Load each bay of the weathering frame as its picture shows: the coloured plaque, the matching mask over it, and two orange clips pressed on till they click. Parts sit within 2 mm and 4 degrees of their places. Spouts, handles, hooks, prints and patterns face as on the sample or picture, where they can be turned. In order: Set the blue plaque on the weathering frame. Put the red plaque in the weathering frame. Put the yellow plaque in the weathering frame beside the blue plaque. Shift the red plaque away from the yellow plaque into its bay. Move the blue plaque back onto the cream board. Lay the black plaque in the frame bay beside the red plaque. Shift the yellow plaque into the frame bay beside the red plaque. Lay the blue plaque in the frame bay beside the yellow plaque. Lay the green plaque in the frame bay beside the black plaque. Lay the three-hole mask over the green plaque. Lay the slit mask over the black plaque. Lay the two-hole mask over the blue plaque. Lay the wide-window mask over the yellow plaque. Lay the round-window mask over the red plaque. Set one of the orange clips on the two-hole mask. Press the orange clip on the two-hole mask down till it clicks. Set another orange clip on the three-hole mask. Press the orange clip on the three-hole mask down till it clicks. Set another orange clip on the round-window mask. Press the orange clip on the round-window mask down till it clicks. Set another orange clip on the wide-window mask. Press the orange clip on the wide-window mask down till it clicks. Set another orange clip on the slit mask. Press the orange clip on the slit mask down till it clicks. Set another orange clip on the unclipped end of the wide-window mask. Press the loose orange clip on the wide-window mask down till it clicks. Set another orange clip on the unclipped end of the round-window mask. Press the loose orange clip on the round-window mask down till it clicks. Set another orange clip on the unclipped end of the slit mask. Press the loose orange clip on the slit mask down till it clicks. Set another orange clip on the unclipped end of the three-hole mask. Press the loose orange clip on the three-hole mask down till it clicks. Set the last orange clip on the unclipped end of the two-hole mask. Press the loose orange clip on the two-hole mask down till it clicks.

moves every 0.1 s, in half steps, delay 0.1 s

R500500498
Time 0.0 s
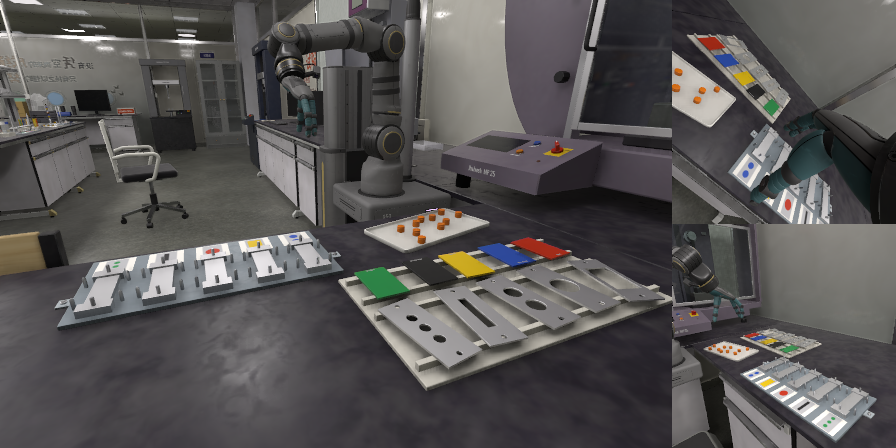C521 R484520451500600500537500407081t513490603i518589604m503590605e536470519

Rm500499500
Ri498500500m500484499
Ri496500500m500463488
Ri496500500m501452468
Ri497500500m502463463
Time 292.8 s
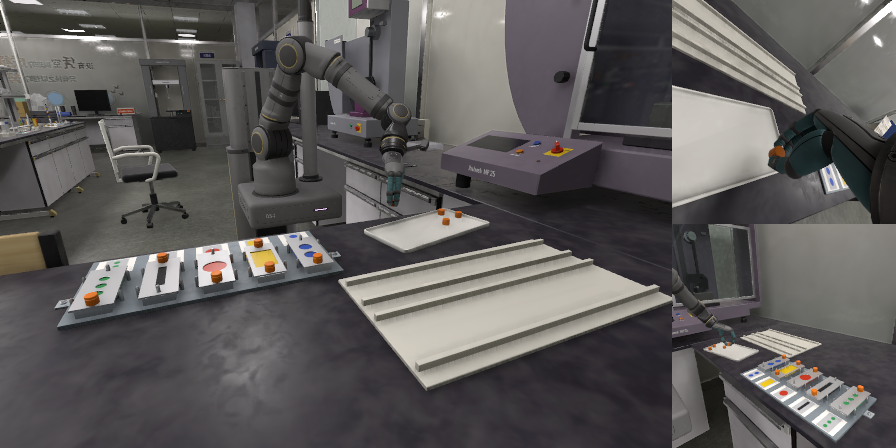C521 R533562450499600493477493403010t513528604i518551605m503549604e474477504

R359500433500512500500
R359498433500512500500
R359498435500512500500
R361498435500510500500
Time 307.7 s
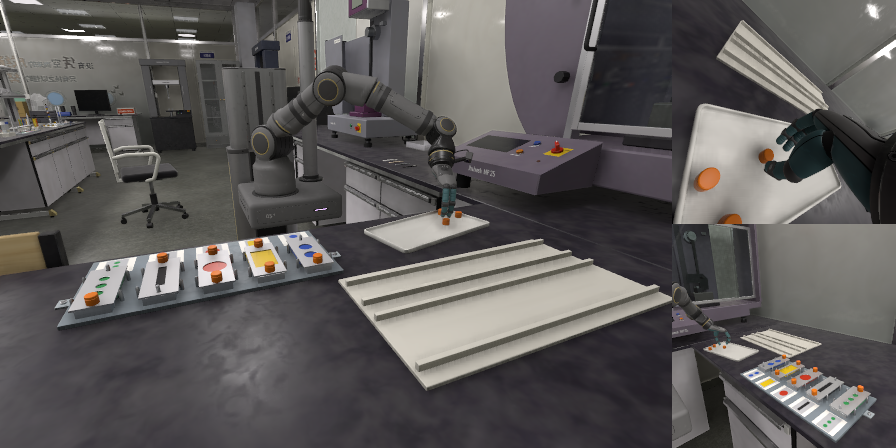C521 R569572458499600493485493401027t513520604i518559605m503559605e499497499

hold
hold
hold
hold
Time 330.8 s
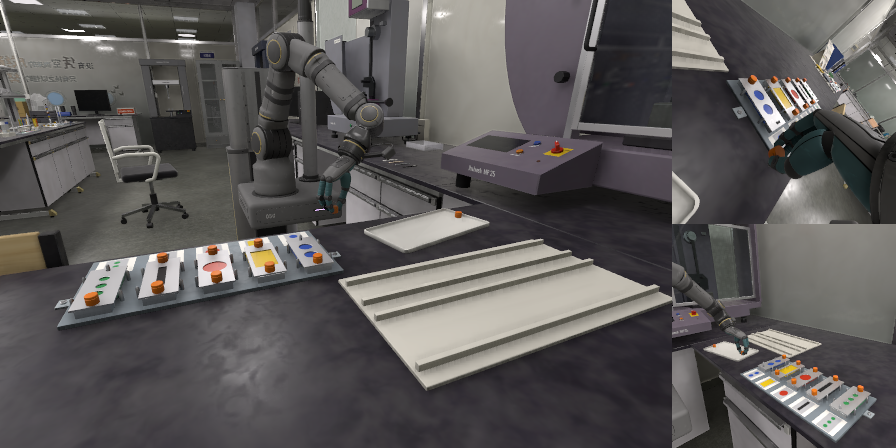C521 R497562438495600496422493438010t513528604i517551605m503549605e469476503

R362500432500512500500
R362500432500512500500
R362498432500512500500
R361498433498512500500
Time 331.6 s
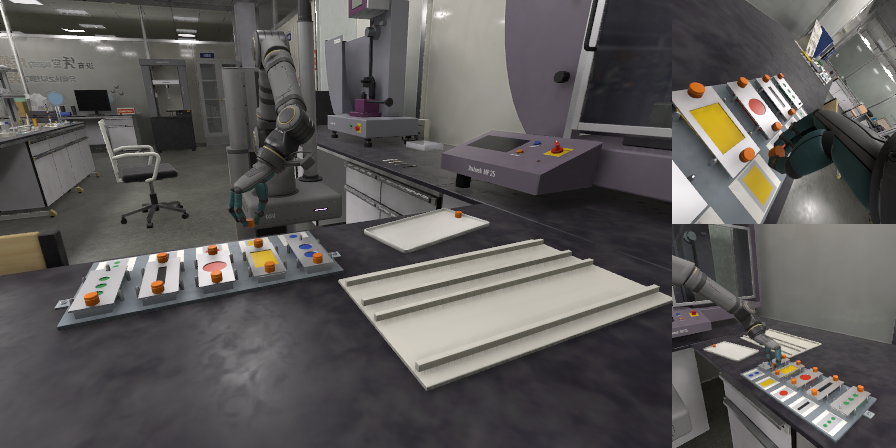C521 R454562417494600497414493449010t513528604i517551605m503549605e460475499

R362500432500512500500
R362498432498512500500
R362498432498512500500t501511497m501496499e474532444
R362498432498510500500e472538441
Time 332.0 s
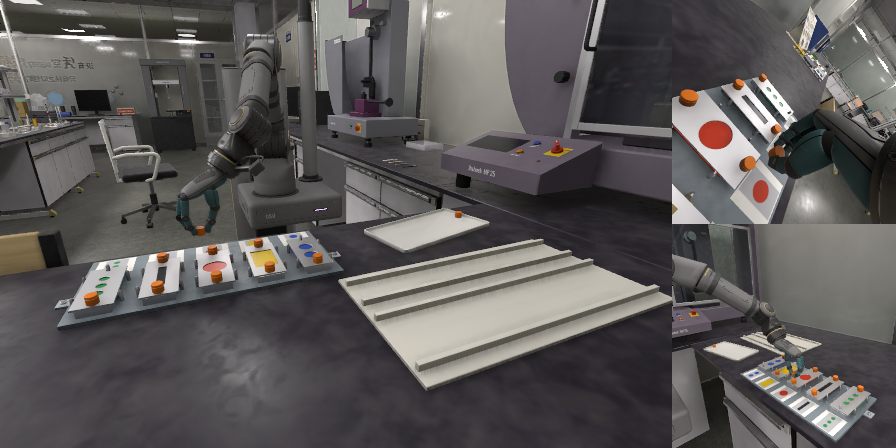C521 R432562406494600497411494455010t513528604i517551605m503549605e456478492

R362500432499510502500
R367502433499510502500
R372506438498510500500
R398512450498508500500
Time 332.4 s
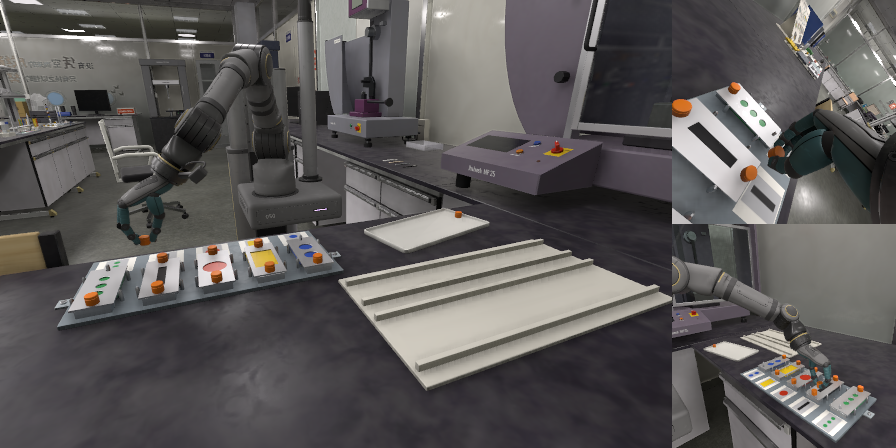C521 R411562396494600498409493460010t512527604i517551605m504549605e450485482

R426520464500506500500
R458522479
R479522489t501508498i500494498m500498499
R493514496
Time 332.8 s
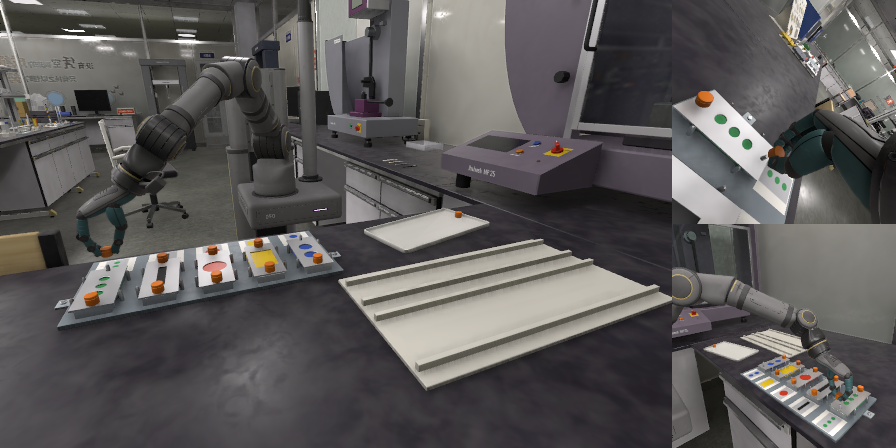C521 R399565390494600498407493463010t512527604i517551605m504549605e444492475

R500508498498500500500
R500502500
hold
hold
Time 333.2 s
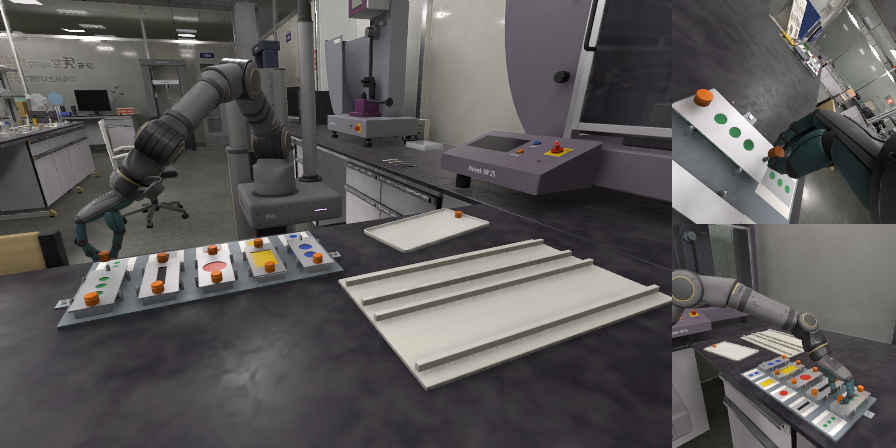C521 R399566390494600497407493463011t512527604i518551605m504549605e444493474

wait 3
R502500500
hold
hold
R502506501
R500512502501500498500
R500516502
R500516502
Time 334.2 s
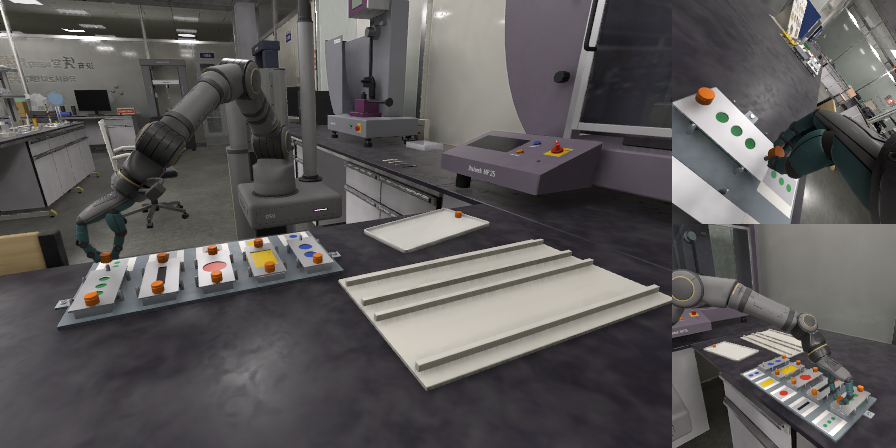C521 R399567390494600498407494463011t512527604i518551605m504549605e444493474

R500518500
R500518500
R500516500
Rt501510497i499493498m500497498
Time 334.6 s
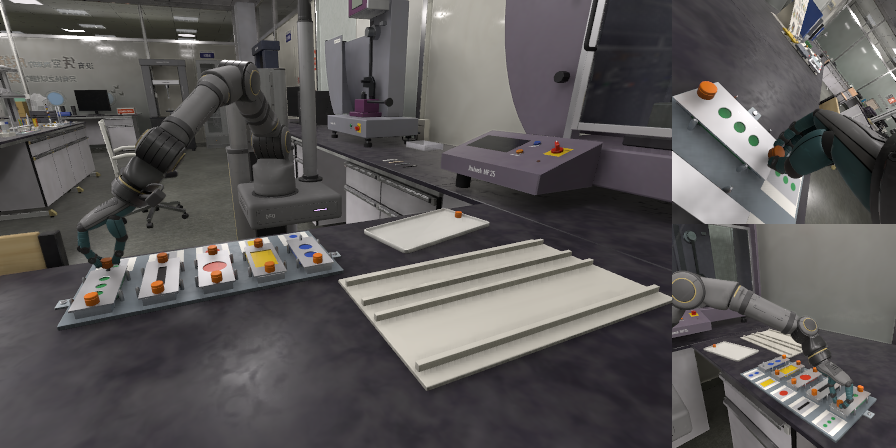C521 R399570390495600498407494463010t512527604i518551605m504549605e444494473

Rt501508497i499494498
hold
Rt501507498i500493498
hold
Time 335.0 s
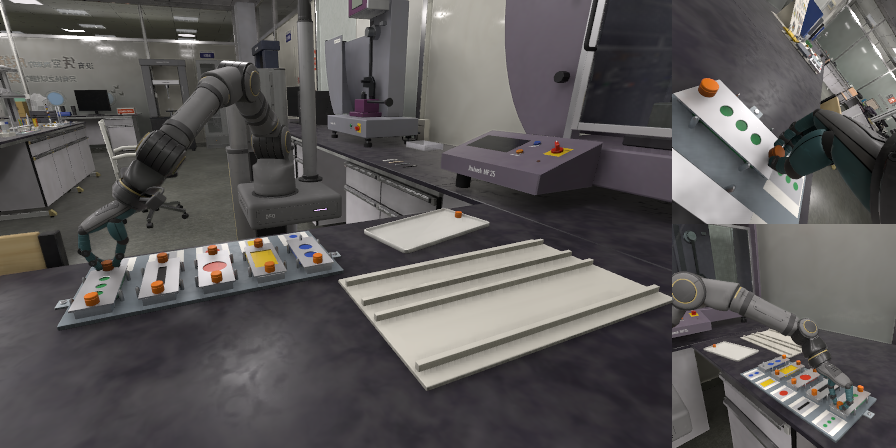C521 R399571390495600498407494463010t513527604i517551605m504549604e444495473

Rt501506498i500495498m500498499
Rt500502500i499498500m500499500
Rt500499500i499501500m500501500
Ri499501500m500501500
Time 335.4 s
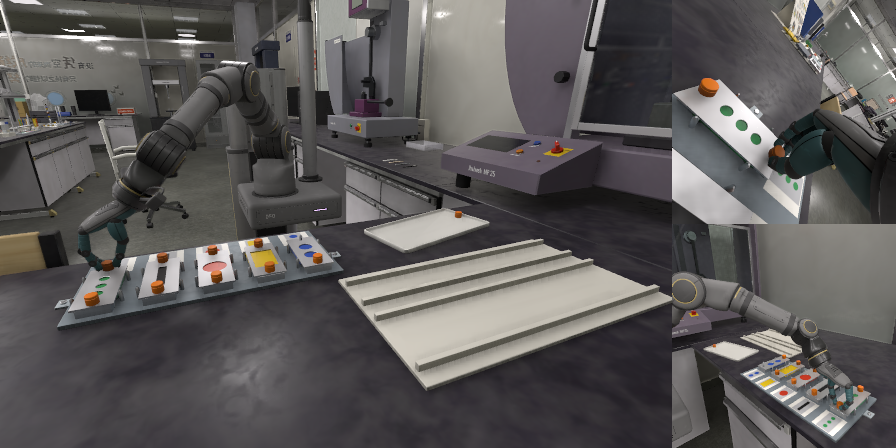C521 R399571390495600498407494463011t512527604i518552606m503549605e444495473

Rt500498500i500502500m500502500
Rt500497500i500502500m500502500
Rt500495500i500505500m500506500
Rt500496500i500505499m500508500
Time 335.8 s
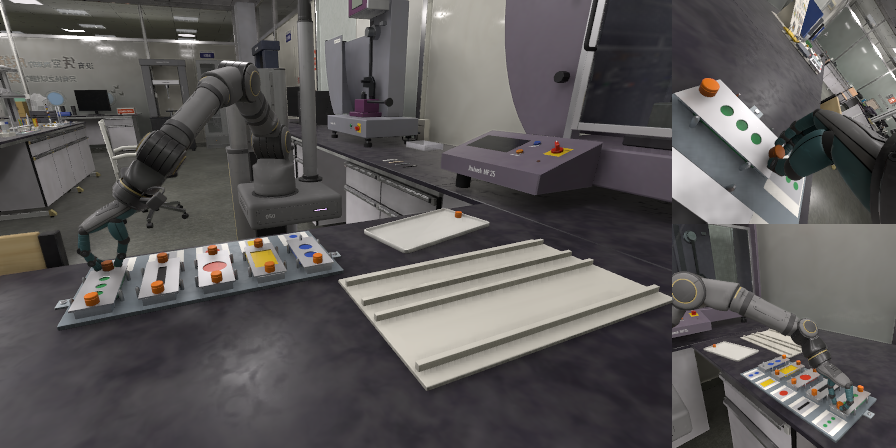C521 R399571390495600498407494463016t512524604i517555606m503552605e444495473

Rm500508500
Ri500501500m500503501
R500496500
R500484500
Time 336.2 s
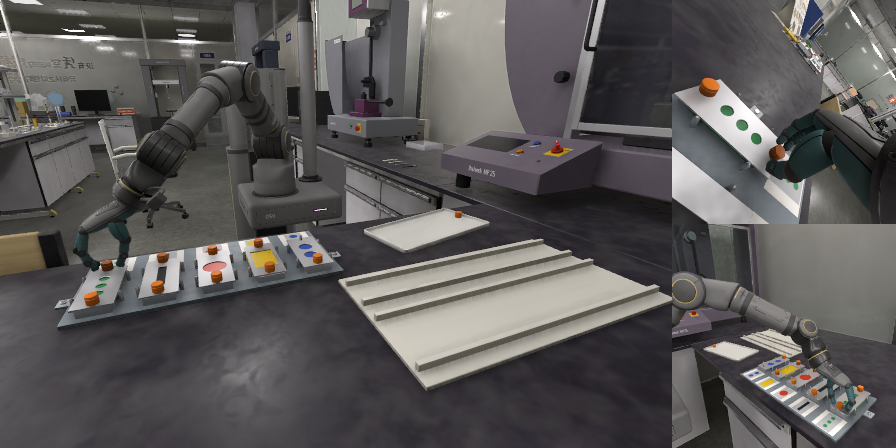C521 R399571390495600498407494463025t512521604i517559605m503559605e444495473

R504472499m500499500
R520472506499500502500
R535484510499502502500
R533496511
